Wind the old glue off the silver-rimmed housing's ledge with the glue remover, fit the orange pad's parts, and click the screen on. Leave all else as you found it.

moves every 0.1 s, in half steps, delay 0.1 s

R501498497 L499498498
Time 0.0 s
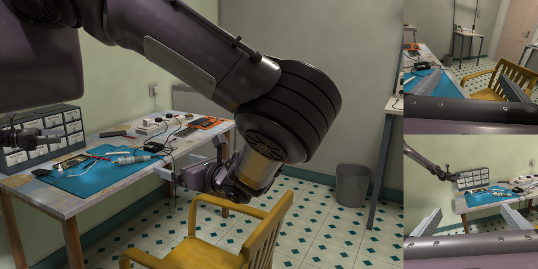C519 R474586441428507569569506572110e517524335 L366594525595507532532493406110e311524447

R508496497498506501500
R518492498497516499500
R537484497493528498500
R557476499489542500500
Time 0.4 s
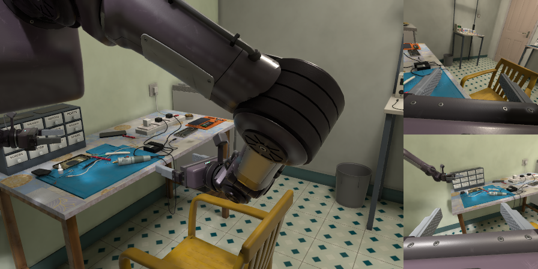C519 R477585441434509574575507566110e517523332 L366594526595507532532493406110e311524447

R571470498487554500500
R577468495487560498500
R582466496485562499500 L501498497
R582468496485562499500
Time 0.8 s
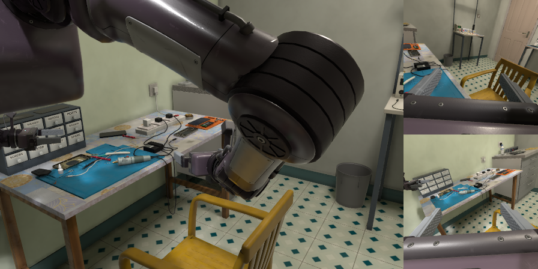C519 R493579441468518593595511530110e514516319 L366594525595507532532493406110e311524447

R583468493485560499500
R581468490485560499500
R581468488487562498500
R582470485487562498500
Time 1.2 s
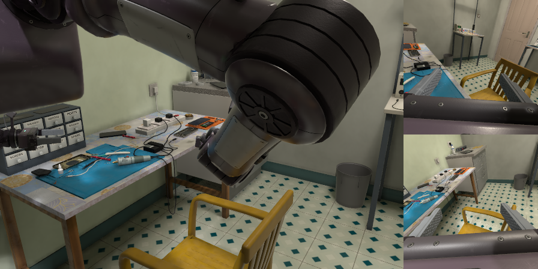C519 R511572440513530595598511483110e513509313 L366594525595507532532493406110e311524447

R581470483485562499500
R579468484484562497500
R575468483484558497500
R570470483485556499500
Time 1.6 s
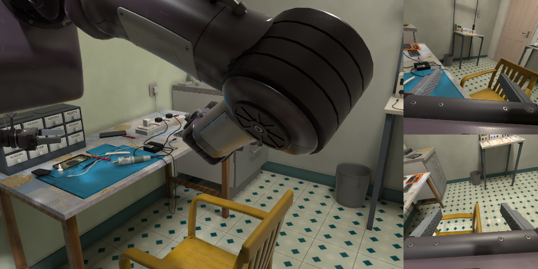C519 R529565437553539575580506440110e513512314 L366594525595507532532493406110e311524447

R556476484487546500500e502546542
R538484488491532499500
R523490492495518498500
hold
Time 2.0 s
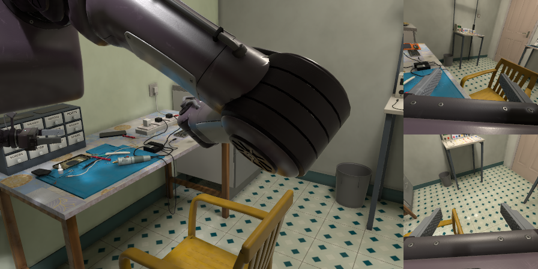C519 R539560434573544553559500419110e513521321 L366594525595507532532493406110e311523447

hold
hold
hold
hold
hold
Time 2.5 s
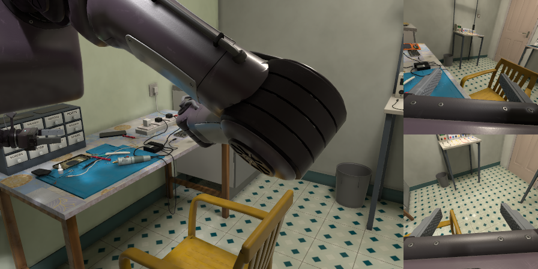C519 R540560434574544551557499418110e513522323 L366594525595507532532493406110e311523447

R501500496
hold
R499498496
hold
hold
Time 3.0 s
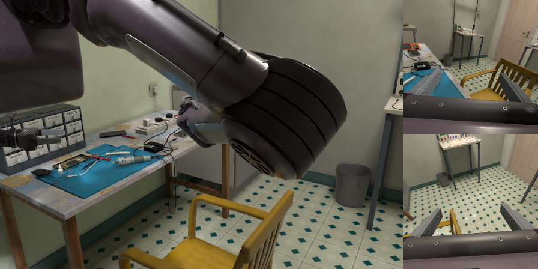C519 R540560434574544551557499418110e513522323 L366594525595507532532493406110e311524447

L506500498
L517502500498502501500
L533506503496502501500
L549508506494502502500
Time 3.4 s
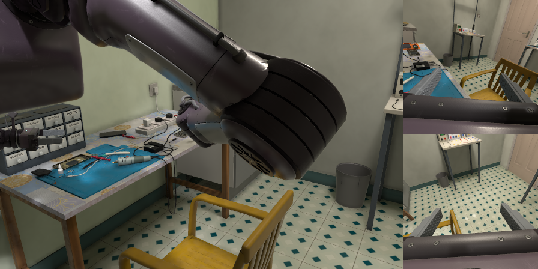C519 R540560434574544551557499418110e513522323 L368595526595507531532493405110e312524448

L566510506494504502500
L581510507492504503500
L594512508491504503500e517510530
L606510506489506506500
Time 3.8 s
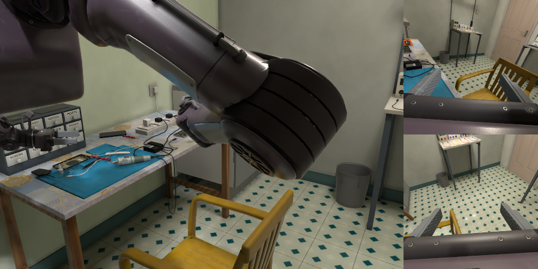C519 R540560434574544551557499418110e513522323 L382597528595510529530488405110e314526451

L614506503490506508500
L620502501488506509500e525508540
L625498497489504510500e528504547
L623492494491504512500e528500547
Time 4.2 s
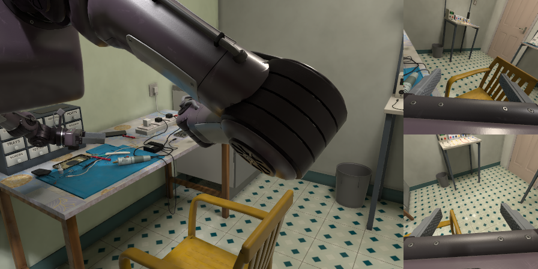C519 R540560434574544551557499418110e513522323 L407599529596517523526482405110e319529459

L622486490492502513500e530498549
L617482487492500513500e531494550
L607480485493498515500e531490550
L594478483493496517500e530484549
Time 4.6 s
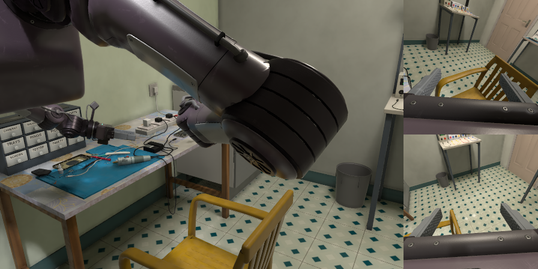C519 R540560434574544551557499418110e513522323 L434597528594527520527478406110e326528470

L580474481496492518500e528478549
L566474482496488518500e528476547
L550472486498486518500e526472544
L536472489500484517500e523468541
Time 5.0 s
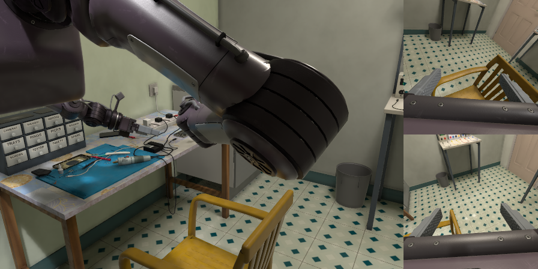C519 R540560434574544551557499418110e513522322 L453592525588540524535478409110e332524481

L520474491500480517500e520468537
L506474494502478516500e516466532
L493474498504476516500e515464529
L482474502503474514500e511464526
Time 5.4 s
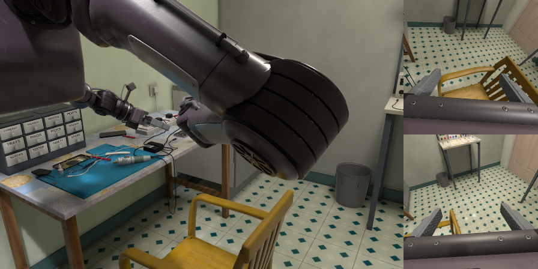C519 R540560434574544551557499418110e513522322 L458587523578551536550484415110e336516489

L472476504502472512500e507466521
L463476505504472511500e506468517
L459476504503472509500e503468514
L455476506503472508500e502472510
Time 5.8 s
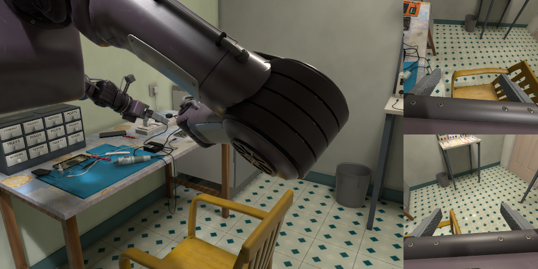C519 R540560434574544551557500418110e513522322 L452581524563557552568491427110e337508493

L455476506505472507500e501474508
L455478504504474505500e500478506
L458480502503476503500e500478506
L460484502503480503500e499482504
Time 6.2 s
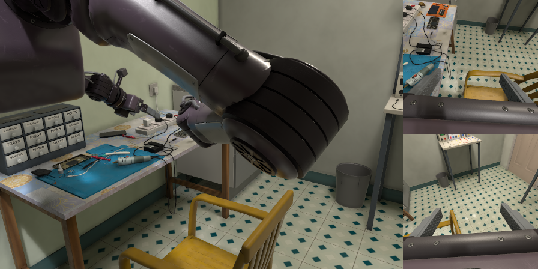C519 R540560434574544551557499418110e513522322 L443576526548558566582497443110e336502495

L467484502503482503500e499486503
L472488499501486504500
L478490497501490502500
L485494499502492499500
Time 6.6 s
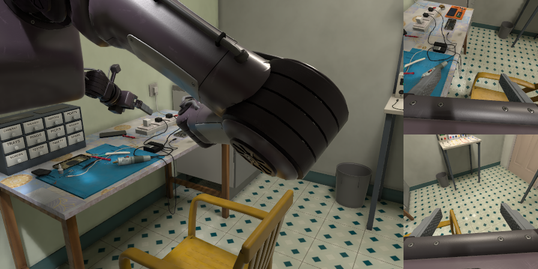C519 R540560434574544551557500418110e513522322 L435573526537558572589499454110e336499495

L492498496
hold
L499498498
hold
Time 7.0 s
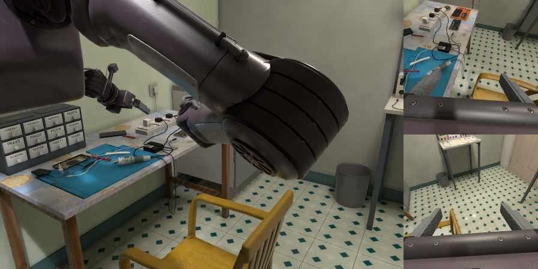C519 R540560434574544551557499418110e513522322 L433572526535557574591500458110e335499495

hold
hold
hold
L499498496
L498498494
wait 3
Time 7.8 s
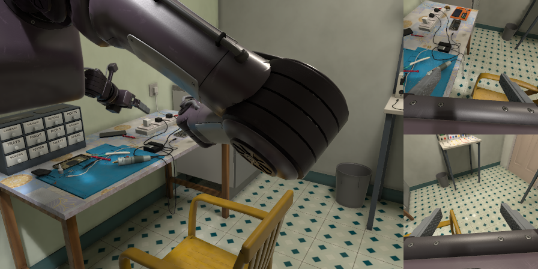C519 R540560434574544551557499418110e513522322 L433572526535557574591500457110e335498495

B500498501
B500493503
B501485506
L502496495501500502500 B501476509
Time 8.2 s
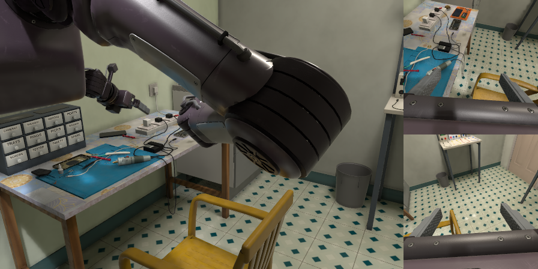C519 R541560434574544552558499418110e514522322 L433572525535557574591499458110e335498494

B502467512
B502460515
B502454518
B503449521
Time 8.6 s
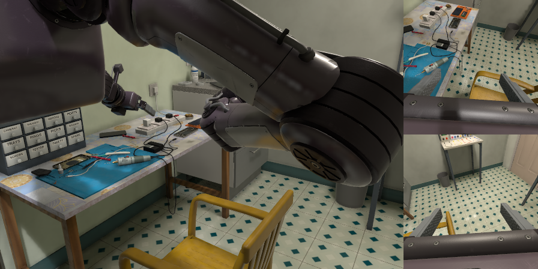C519 R551560429571544555561499421110e526522317 L440572516531558576592500462110e342499483

B504444523
B504440524
B503438524
B504436524
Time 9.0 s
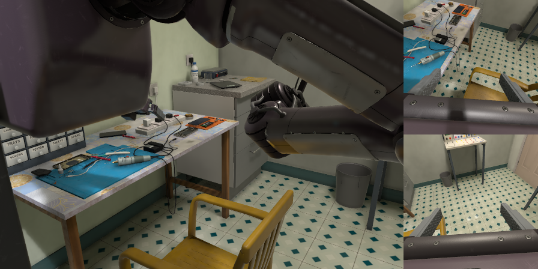C519 R566560424567544560567499425110e549522311 L449572503526558578595500468110e354498463

B504436525
B504437525
B503439524
B503442523
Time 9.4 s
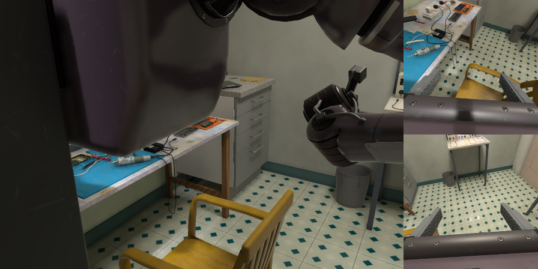C519 R585560418562544565572500431110e576522304 L463572488520557579597500476110e370498441

B503446521
B503451519
B503457517
B502464515
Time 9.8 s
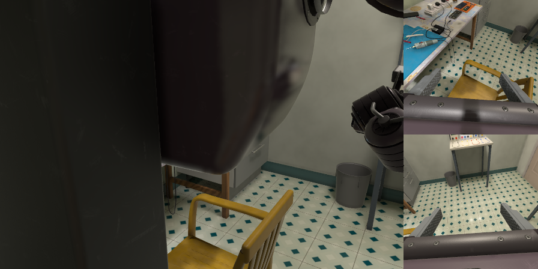C519 R601560415558544569576500435110e600522301 L474572477515557581598500482110e385498424

B501472511
R494498500500500500500 B501480508
B501488505
hold
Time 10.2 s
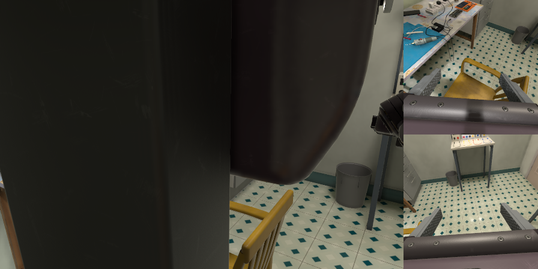C519 R608560414556544570578500438110e613522300 L480572472512557581599501485110e393498415

B503494503
B508485508
B514474515
B520466519
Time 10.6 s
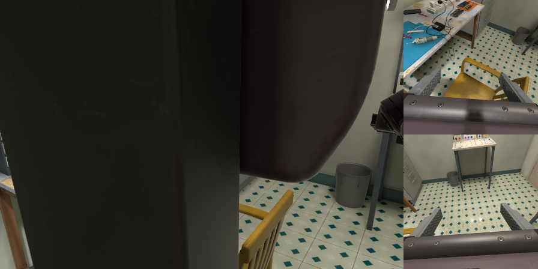C519 R609560416555544571580499439110e617522301 L480572472511558581599500487110e396498413

B524458523
B527452527
B530447530
B532445531
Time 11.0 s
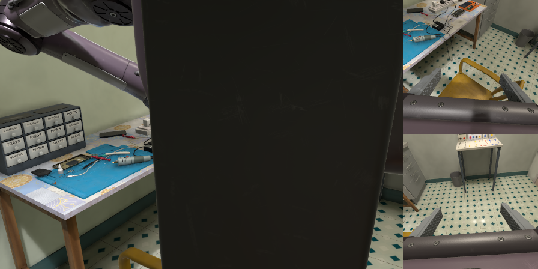C519 R626560427549544575584500445110e639522311 L493572472505557582600500494110e411499408

B533443532
B533443533
B532445532
B530448530
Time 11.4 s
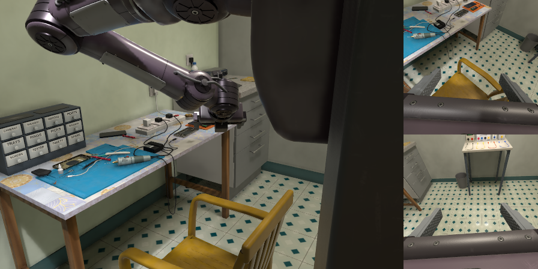C519 R644560442541544580589500454110e668522328 L507572474496558582600500504110e431498402

B527453526
R494496496 B523459523
B519467519
B515475515
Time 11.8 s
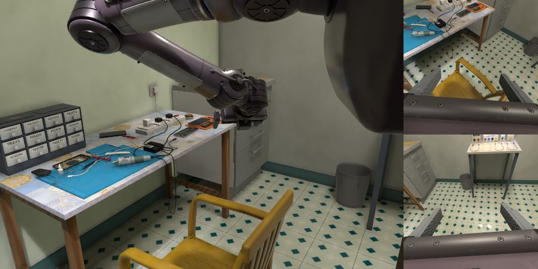C519 R658560455535544583592500461110e691522344 L519572476490558581599501512110e449498398

B509484509
B504493504
B502497503
B505494505
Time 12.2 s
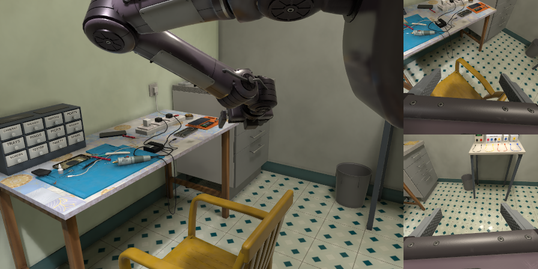C519 R662560459533544583593500463110e700522351 L522572477488558581599500514110e456498397

B510489509
B515484513
B520479517
B524475521
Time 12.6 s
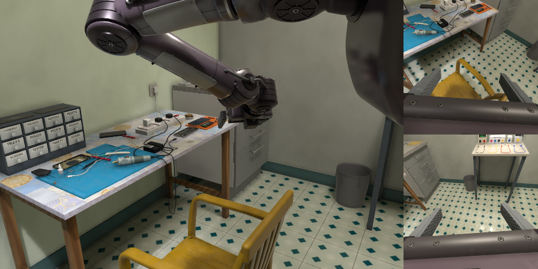C519 R662560466530544585594500466110e704522357 L522572479486557581598500518110e459499397

B528471525
B532468528
B535465531
B538462534
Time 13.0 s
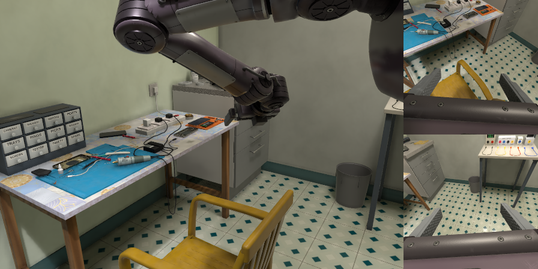C519 R668560483524544587597500474110e716522377 L526572485479557579597500525110e470498399

B541459537
B544456539
B546454540
B548453542
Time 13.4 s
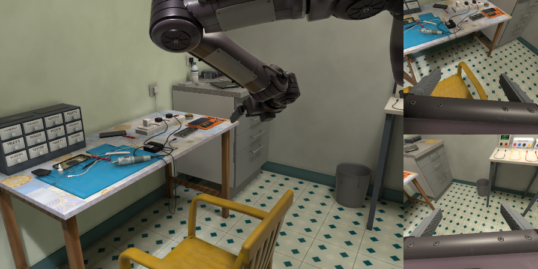C519 R672560508513544589599500485110e732522407 L531572494470557576593500536110e484498402

B549451543
B550450544
B551450545
B552450545
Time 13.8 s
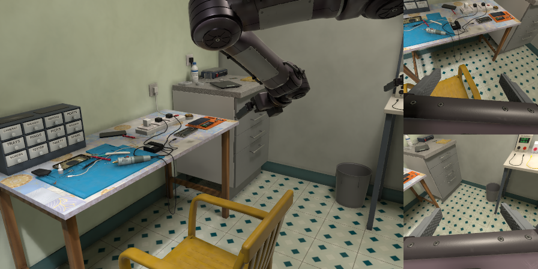C519 R673560538501544590600500498110e746522446 L536572506460557572588500548110e501498407

B551450545
B550450544
B549451543
B548453542
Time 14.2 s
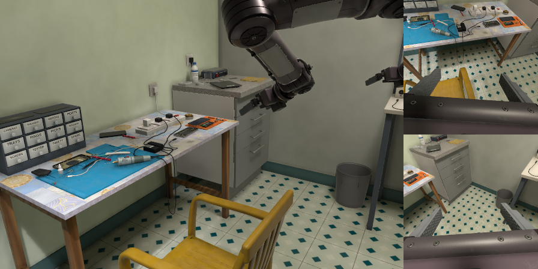C519 R670560569489544589599500512110e755522487 L538572518451558565580500560110e517498415

B546455540
B543457538
B540459536
B537463533
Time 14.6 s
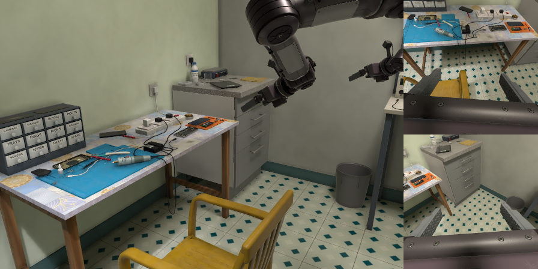C519 R664560596478544587597500524110e758522526 L539572529443558559572500569110e531498425

B534466530
B531469527
B527473524
B522477520
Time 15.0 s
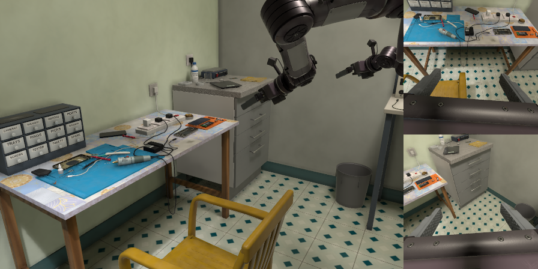C519 R657560615471544585594500533110e757522555 L539572537438558554566500575110e541498433

B518481516
B514485513
B509490509
B504495505
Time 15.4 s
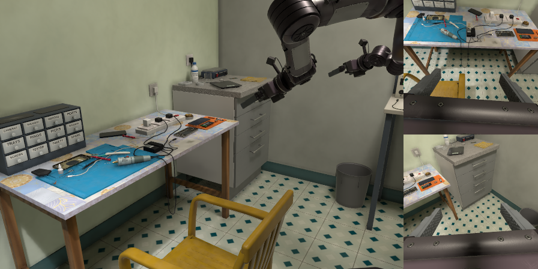C519 R653560624467544583593500537110e755522571 L539572541436558551562500578110e546498438

B503497503
B507495506
B516489514
B525482522
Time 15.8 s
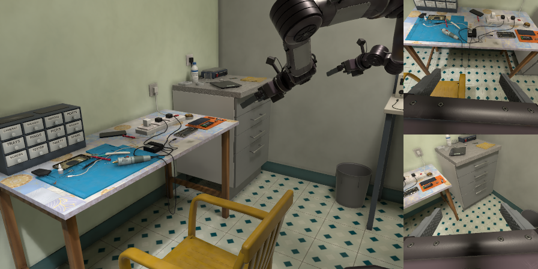C519 R651560626465544583592500539110e754522575 L538572541435557550561500580110e547498439

B532476529
B538472534
B544469539
B549466544
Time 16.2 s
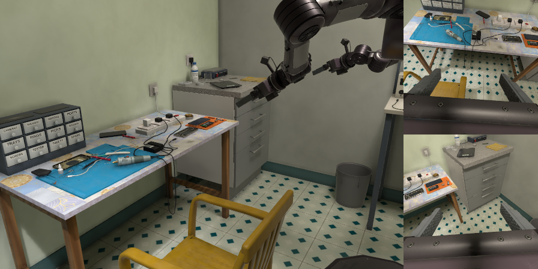C519 R637560643458544579588500547110e746522598 L533572548431558543553500585110e551499446

B551465546
B552464547
B552464547
B550465546
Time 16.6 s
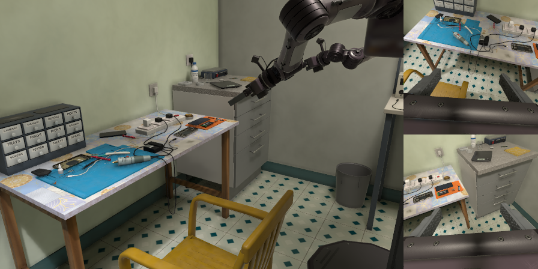C519 R614560664447544572580500559110e729522634 L524572555425558533540500591110e557498456

B548466543
B543469539
B538473535
B532477529
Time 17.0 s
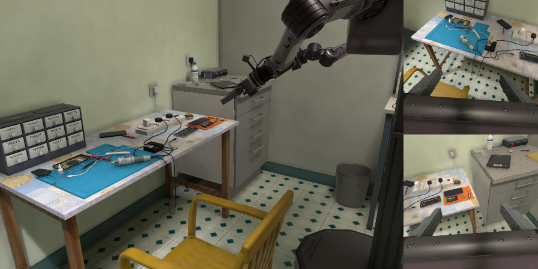C519 R591560680438544565572500569110e708522666 L516572560422558523528500596110e561498466

B525482522
B516488515
B508494508
B505497508
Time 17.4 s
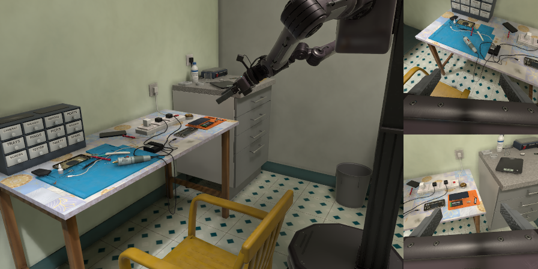C519 R579561687434544561568500573110e695522682 L511572563420558518522501597110e563498472

B511495520
B522491538
B531487552
B535486556
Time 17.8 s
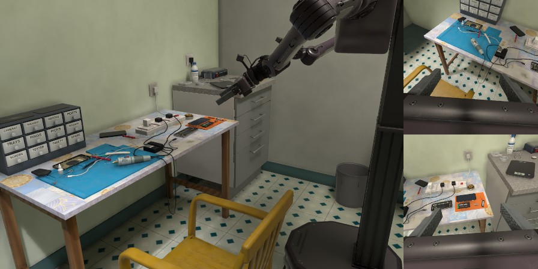C519 R566559683429543556562500579110e684522689 L509571554419557512514500599110e565498471

B532486552
B525489541
B513494523
hold
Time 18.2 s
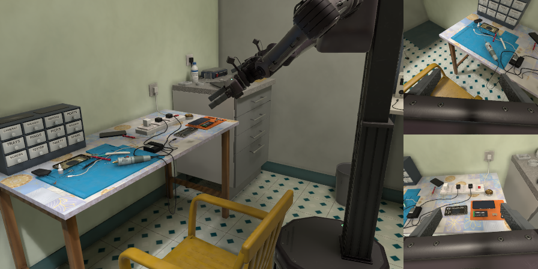C519 R539561682422545545550500587110e655522703 L501572546418558500500501600110e571498469

hold
hold
hold
hold
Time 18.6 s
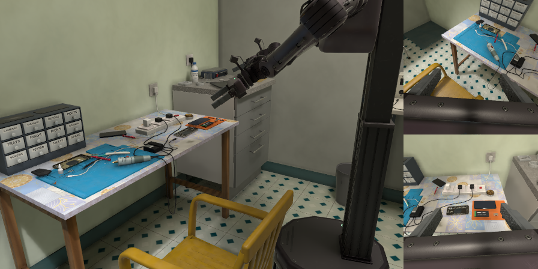C519 R541560680422544545550500587110e653522703 L503572544418557500500500600110e572498468

hold
hold
hold
hold
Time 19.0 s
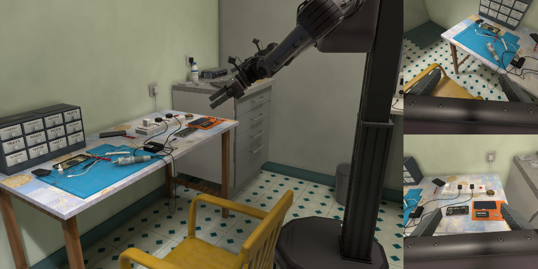C519 R540560681422544545550500587110e653522703 L502572545418558500500500600110e572498469

hold
B502499500
B507497500
B514494501
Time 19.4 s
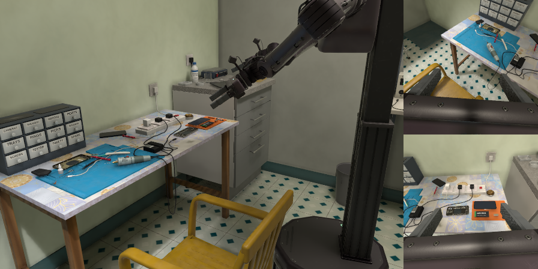C519 R540560681422544545550500587110e653522703 L502572545418557500500500600110e572498469

B521490502
B528486503
B534484503
B540482503
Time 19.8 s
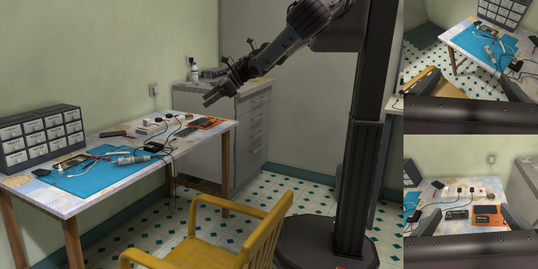C519 R531560687422544544549500587110e645522710 L494572551418557499499500600110e565499475

B544480504
B548478505
B550476505
B552475504
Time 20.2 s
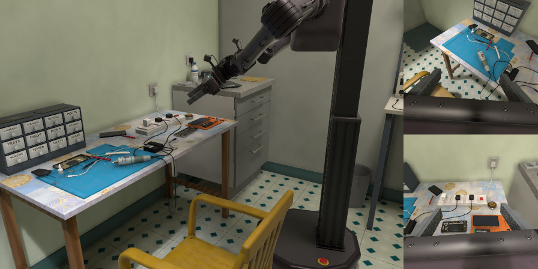C519 R513560701421544543548500588110e628522724 L478572564418558498498500600110e551498488

B553475504
B553476505
B551476505
B548477504
